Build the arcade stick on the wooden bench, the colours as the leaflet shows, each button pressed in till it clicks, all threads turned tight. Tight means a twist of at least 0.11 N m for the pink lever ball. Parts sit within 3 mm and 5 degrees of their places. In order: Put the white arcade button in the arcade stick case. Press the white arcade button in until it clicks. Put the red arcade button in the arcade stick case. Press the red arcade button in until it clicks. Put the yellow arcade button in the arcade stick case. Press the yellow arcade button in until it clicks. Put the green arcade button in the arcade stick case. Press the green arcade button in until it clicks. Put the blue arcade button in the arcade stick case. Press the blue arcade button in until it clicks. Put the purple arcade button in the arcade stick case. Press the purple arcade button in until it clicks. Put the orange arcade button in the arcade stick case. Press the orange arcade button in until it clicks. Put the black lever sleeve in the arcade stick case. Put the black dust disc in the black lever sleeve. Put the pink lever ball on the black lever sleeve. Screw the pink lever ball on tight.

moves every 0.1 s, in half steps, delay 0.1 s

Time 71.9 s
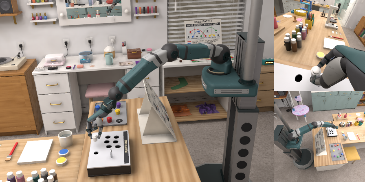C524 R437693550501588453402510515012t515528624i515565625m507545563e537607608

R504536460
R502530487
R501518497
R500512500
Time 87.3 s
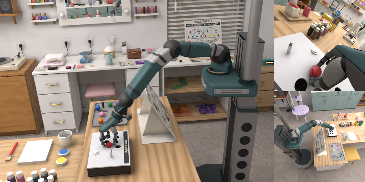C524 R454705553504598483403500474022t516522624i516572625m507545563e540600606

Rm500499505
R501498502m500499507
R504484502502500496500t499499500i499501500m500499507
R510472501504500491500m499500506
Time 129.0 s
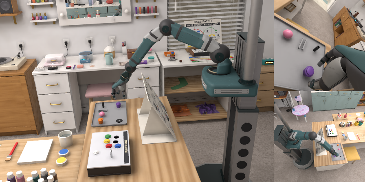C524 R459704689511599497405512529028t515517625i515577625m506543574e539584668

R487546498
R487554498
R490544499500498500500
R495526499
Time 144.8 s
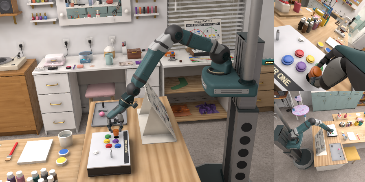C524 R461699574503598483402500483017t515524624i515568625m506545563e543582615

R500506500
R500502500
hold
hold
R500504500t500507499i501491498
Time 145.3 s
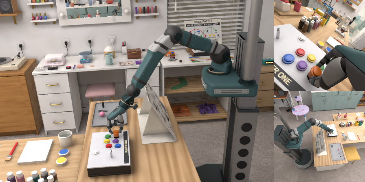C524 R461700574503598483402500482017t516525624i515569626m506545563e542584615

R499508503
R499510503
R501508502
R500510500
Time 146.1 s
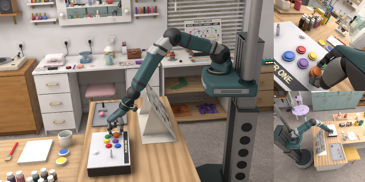C524 R461703574503598483402500483018t516524624i515569625m506545563e541586614

hold
R500502500
R500506500
R500506500
R501506502t500506499i500494499
R501504502t500502500i500498500
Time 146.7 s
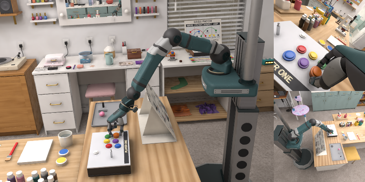C524 R461704574503598483402500483018t516524624i515569625m506545563e541587614

Rt500499500i500501500
Rt500497500i500503500
R500500500t500496500i500504500
hold
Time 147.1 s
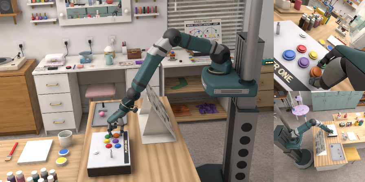C524 R461705574503598483402500483020t515523625i515570626m506545563e541587614

Rm500499504
Rm500498507
Rm500499505
Rm500500503
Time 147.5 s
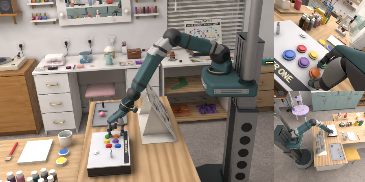C524 R461705574503598483402500483024t515520625i515573626m506544567e541587614

R500498500i500501500
R504484500501500497500
R510472501504500491500
R524472505507502480500m500500502
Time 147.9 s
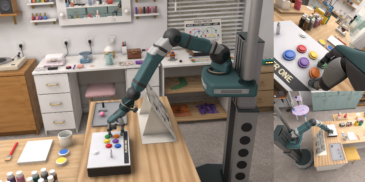C524 R462704574504598483402501483024t515520625i515574626m506544569e541586614

R533484504509502472500m500499503
R524498502507502480500m500500504
R510508501504500491500m500500502
R503514501m500500502
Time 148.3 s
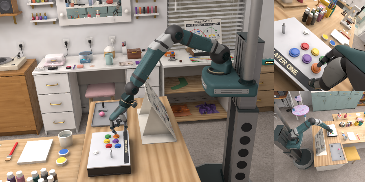C524 R467700575518598488403516484024t515520625i515574626m506543572e543583614

R500516500
R500518500
R503520501
R503520501
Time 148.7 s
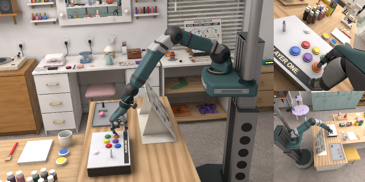C524 R467702575518598488403516484023t515520625i515572625m506543574e542584614

Ri500504501
hold
R507518500i500506501
R507512500t500506500i499499501
R503488510501502497500i499498501
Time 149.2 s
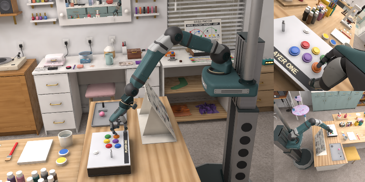C524 R467702575517598488402515484022t515520625i516570625m506543574e542584614

R500462523501504497500t500506500
R487450552500510500500t500502499
R478460581499514503500t500506499i501494499m500500499
R472482598499516503500t499500500i500498500m499500500
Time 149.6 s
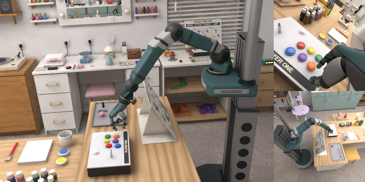C524 R466696580517598487402516487016t516526625i515569626m506543574e544579618

R471500604499516503500t500503500i501495499m500500499
R472508605500516504500t500499500i499500500m500500501
R470510606500518504500
R470510606500518504500
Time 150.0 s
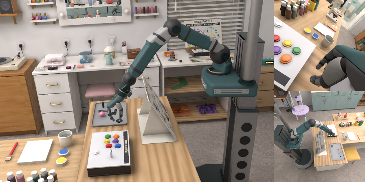C524 R461694598514598485401514498011t515528624i516565625m506543573e542577627

R471510608500516504500i500501500
R473510607502516503500
R471510608500516504500
R470510606500516504500
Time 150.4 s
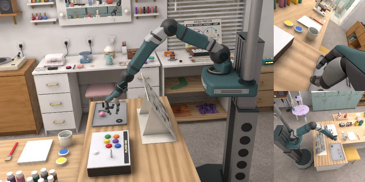C524 R455696620509598484401510510012t515527624i515566625m506543574e539579637

R471510608500516504500
R473510607500516504500
R473510607501516506500
R472510605503516505500
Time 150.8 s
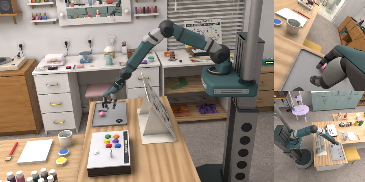C524 R448699645503599484403507524013t515527624i515566625m506543575e537582647

R471510608502514503500
R472510605502514503500
R472510605503514505500
R474510604503514505500
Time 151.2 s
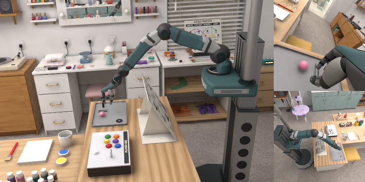C524 R441701666499599485406504535013t515527624i515566625m506543575e535589657

R474510601503514505500
R479508585503510505500
R485506565502508503500
R492504537
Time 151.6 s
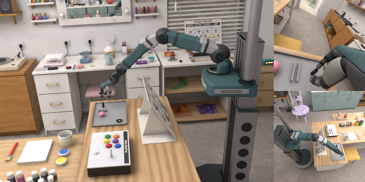C524 R436703687495599487410501543013t515527624i515567625m506543575e534597666

hold
hold
hold
R490522499
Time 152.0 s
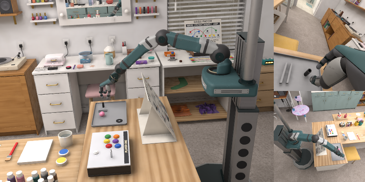C524 R435704691494599488411500545013t515527624i515567625m506543575e533599668

R482544497
R478552494500498500500
R482540497
R492524498
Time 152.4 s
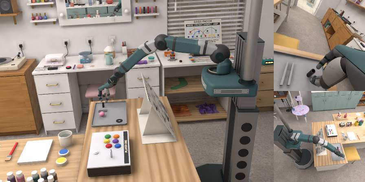C524 R432711691494599487410501544013t515527624i515567625m506543575e532608668

R497508499
hold
hold
hold
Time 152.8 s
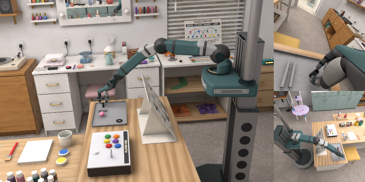C524 R430714690494599488410500544013t515527624i515567625m506543575e531612668

hold
Rt500504500i500495500
hold
Rt500504500i500495500
Rt500503500i501495500
Rt500503500i501495500
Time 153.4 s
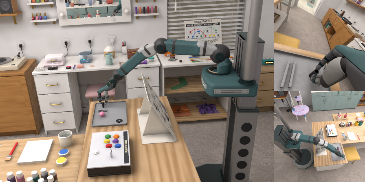C524 R430714690494599488410500544007t515531624i515562625m506543575e531612668

Rt500503500i501495500
Rt500499500i500499500
Rt500503499i500496498m500500499
Rt501507498i501492497m500500497
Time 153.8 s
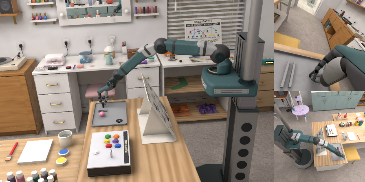C524 R430714690494599488410500544004t515532624i516559626m506543575e531612668

Ri501493498
Rt500508498m500500497
Rm500500497
R500494500i501493498m500500497
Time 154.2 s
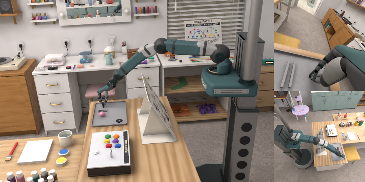C524 R430714690494599488410500544002t516533624i516557625m506543572e531612668

R500482500t501507498m500500497
R500468500
R500458500m500500497
R500454500
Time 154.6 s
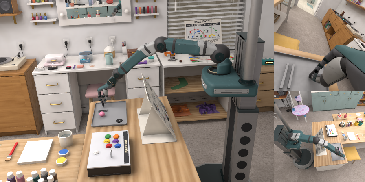C524 R430710690494599488410500544002t515533624i516557625m506544568e531609668

R500460500m500500497
R500472500
R500488500m500500497
hold
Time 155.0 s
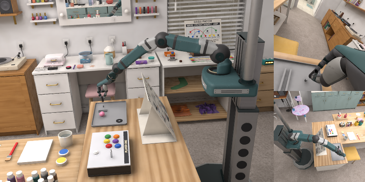C524 R430702690494599488410500544002t515533624i516557625m507544565e532603667

R500500500
Rm500501499
R504496484500498500500
R507492454500494500500
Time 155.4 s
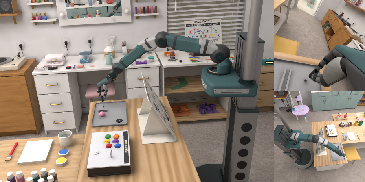C524 R430702690494599488410500544002t515533624i516557625m507544563e533602667

R512488426500490500500
R515486405500486500500
R517484396500484500500
R517484392500484500500
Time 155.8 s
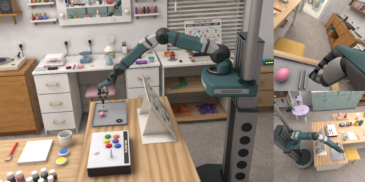C524 R433699674495599487407500536003t515534624i516557625m507545563e533595661

R517484392499484498500
R519484391499482498500
R519484391500482500500
R517482392500482500500
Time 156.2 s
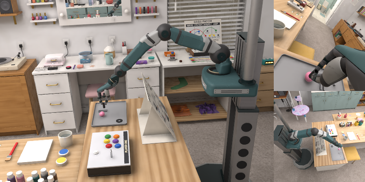C524 R437696654496599487403500526003t515534624i516557625m507545563e534588652

R517484392499484498500
R516484390499484498500
R517484392500482500500
R519484391500482500500
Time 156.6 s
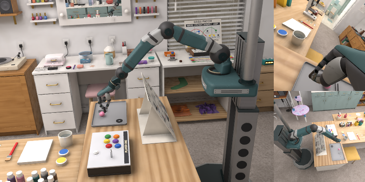C524 R441692629498599486401500512003t515534624i516557625m507545563e536583642

R519484391500482500500
R519484391500482500500
R519484391499482498500
R519484391499482498500
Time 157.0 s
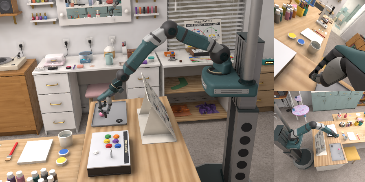C524 R444689610500599487400500500003t515534624i516557625m507545563e539580632

R519484391500482500500
R519484391498484501500
R519484391498484501500
R519484391500482500500
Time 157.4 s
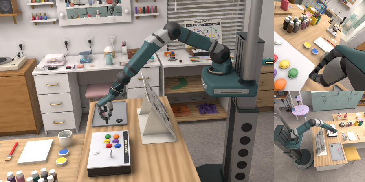C524 R448685584502599486401500486003t515534624i516557625m507545563e541580622

R520484393500482500500
R519484391500484500500
R520484393500484500500
R520484393500484500500
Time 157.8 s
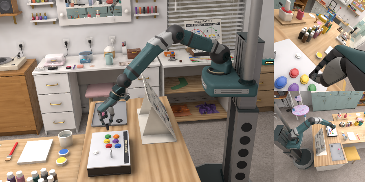C524 R452682562504599487404500474003t515534624i516557625m507545563e544582613

R520486393500484500500
R519488391498486501500
R518500401498488501500
R515520419500490500500
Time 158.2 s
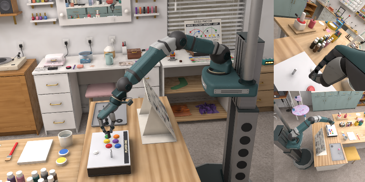C524 R456680539505599487407500463003t515534624i516557625m507545563e545588604

R509532445500492500500
R505532474
R503524493
R503516501
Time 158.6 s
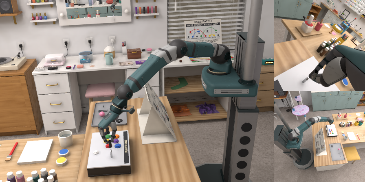C524 R457686530506599488409501458003t515534624i516557625m507545563e545597598

R500508500
R500502500
hold
hold
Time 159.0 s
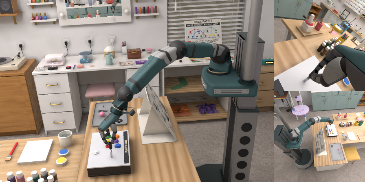C524 R458687530506599488409500458003t515534624i516557625m507545563e545599598

hold
R500504500
R500510500
R500514500
R500514500
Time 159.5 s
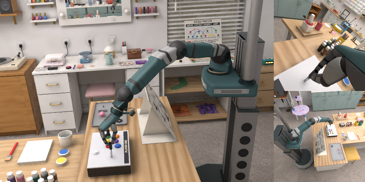C524 R458688530506599488409500459003t515534624i516557625m507545563e545599598

R500512500
R500512500
R498512501
R498510501
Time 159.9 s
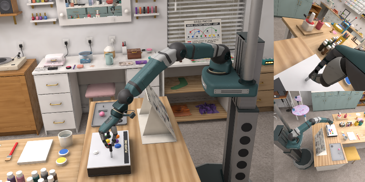C524 R458691530506599488409500459003t515534624i516557625m507545563e545601597

hold
R501502502
hold
hold
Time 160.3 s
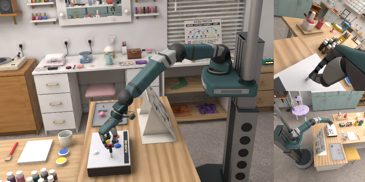C524 R458692530506599488409500459003t515534624i516557625m507545563e544602597

R500512500
R500524500
R500530500
R500528500
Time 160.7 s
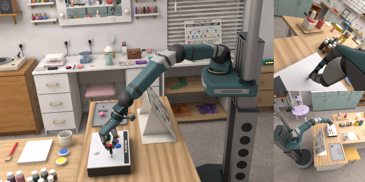C524 R458695530506599488409500459003t515534624i516557625m507545563e544604597

R500522500
R500516500t501506499i501495499
R500508500t500502500i500498500
Rt500499500i500501500
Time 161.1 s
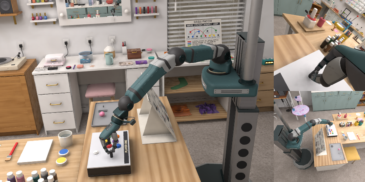C524 R458700530506599488409500459003t515533624i516557626m507545563e543607597

Rt500497500i499503500
Rt500495499i499505499
Rt500492500i499510500m500499505
Rt500496500i499508500m500499504
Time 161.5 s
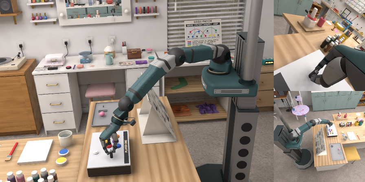C524 R458700530506599488409500459006t515531624i516559626m507545563e543608597

Ri500505500m500499508
Ri500501500
hold
Rm500500502
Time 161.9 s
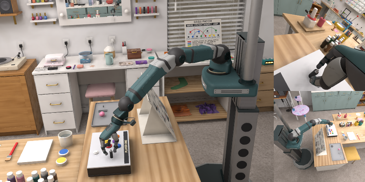C524 R458700530506599488409500459015t515526624i515568625m507543570e543608597

Rm499500502
Rm499500502
R501494502t500494500i500506500m500500502
R501468509t500491500i500508500
R501442521500502500500i500507500
